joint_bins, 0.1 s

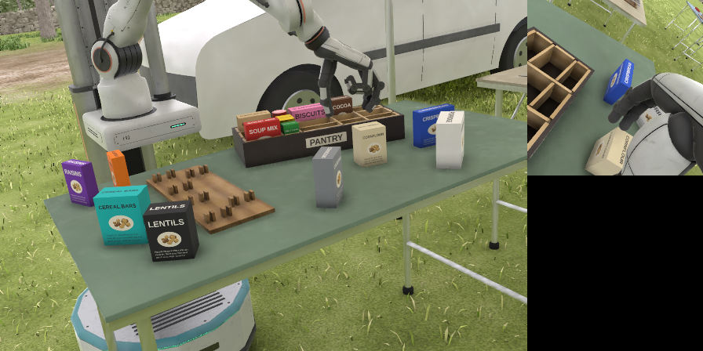R joints -30 34 88 30 44 -83, 594 435 147, -2 -1 -100, 29 96 -2, 83, tips 21 14 176, 34 118 178, 9 119 178, -14 57 94, -31 55 85. Torso joints 516. Base. Camera 1697 -414 491, -83 43 -34, 50 86 -12

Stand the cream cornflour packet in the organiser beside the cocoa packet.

129 138 113 123 133 131 156 128 128 128 128 128 128 128 128 128 128 128 128 128 128 128 128 128 128 128
